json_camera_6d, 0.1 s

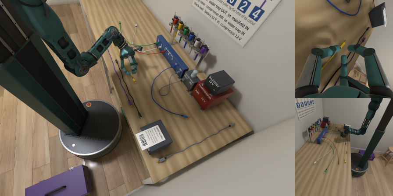R -96 -163 842, 26 95 19, -62 31 -72, 25, tips 0 -21 152, 18 10 152, -18 11 152. Base. Camera 1432, 9 -54 -84
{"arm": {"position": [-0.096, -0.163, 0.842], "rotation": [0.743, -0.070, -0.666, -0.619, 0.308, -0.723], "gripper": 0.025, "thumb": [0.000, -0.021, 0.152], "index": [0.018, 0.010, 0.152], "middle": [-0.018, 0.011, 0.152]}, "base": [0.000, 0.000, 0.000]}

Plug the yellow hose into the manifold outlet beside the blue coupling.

{"arm": {"position": [-0.091, -0.140, 0.847], "rotation": [0.738, -0.060, -0.673, -0.630, 0.298, -0.717], "gripper": 0.025, "thumb": [0.000, -0.021, 0.153], "index": [0.018, 0.011, 0.153], "middle": [-0.018, 0.011, 0.152]}, "base": [0.000, 0.000, 0.000]}
